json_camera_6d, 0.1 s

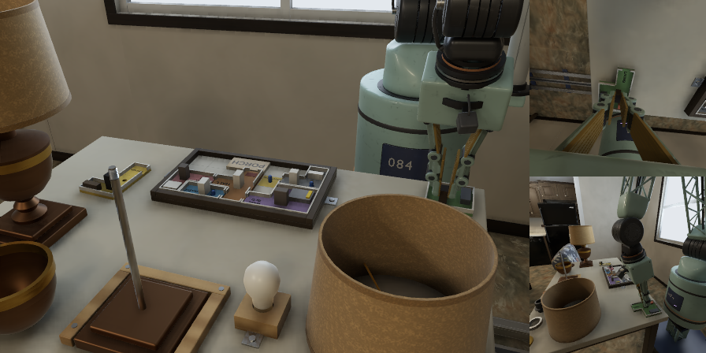R 321 10 849, 14 68 72, -93 -16 33, 13. Camera 492, -3 -87 -50
{"arm": {"position": [0.321, 0.010, 0.849], "rotation": [-0.344, 0.715, -0.609, -0.928, -0.162, 0.334], "gripper": 0.013}}

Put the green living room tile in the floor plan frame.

{"arm": {"position": [0.321, 0.005, 0.846], "rotation": [-0.344, 0.715, -0.608, -0.928, -0.162, 0.334], "gripper": 0.000}}
